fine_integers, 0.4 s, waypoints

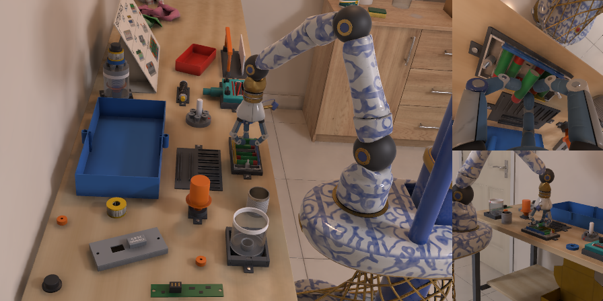R 373 -233 52, 1 11 -99, -1 99 11, 20, tips 0 -20 132, 14 10 131, -13 10 131. Base. Camera 574 1213 994, -8 -83 -56, -100 3 9
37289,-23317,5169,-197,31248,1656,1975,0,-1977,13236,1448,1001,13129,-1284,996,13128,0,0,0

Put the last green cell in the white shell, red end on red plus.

37228,-23355,4836,-191,31266,1620,487,0,-1651,13076,1378,774,13004,-1150,733,13002,-3,7,-1
